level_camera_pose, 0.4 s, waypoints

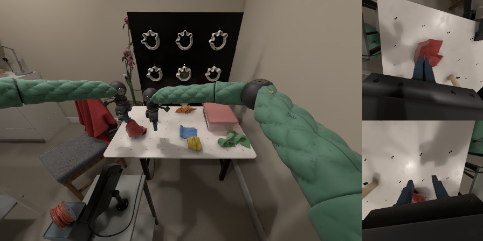R -160 526 646, 0 100 0, 14 0 -99, 45. L -339 495 662, 0 100 0, 0 0 100, 3. Base. Head 2 36. Camera 637, 0 60 80, 100 0 0
R460632411500600500514500401045 L415624416500600500500500600003 B500500500 E500500

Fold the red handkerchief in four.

L415638402500600500500500600003
